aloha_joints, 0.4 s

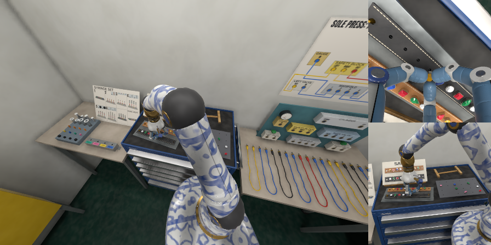R joints -34 29 -9 100 5 52 -52, 479 214 1000, 0 0 -100, 26 97 0, 8, tips 0 -12 133, 10 6 133, -11 6 133. Torso joints 582. Base. Camera 18 138 1605, 66 -11 -74, -17 -99 0
[-0.597, 0.500, -0.161, 1.737, 0.092, 0.909, -0.906, 0.06, 0.000, -0.012, 0.133, 0.010, 0.006, 0.133, -0.011, 0.006, 0.133, 0.582, 0.000, 0.000, 0.000]

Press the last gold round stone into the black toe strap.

[-0.596, 0.513, -0.157, 1.750, 0.094, 0.882, -0.906, 0.00, 0.000, -0.008, 0.130, 0.007, 0.004, 0.131, -0.006, 0.004, 0.130, 0.582, 0.000, 0.000, 0.000]
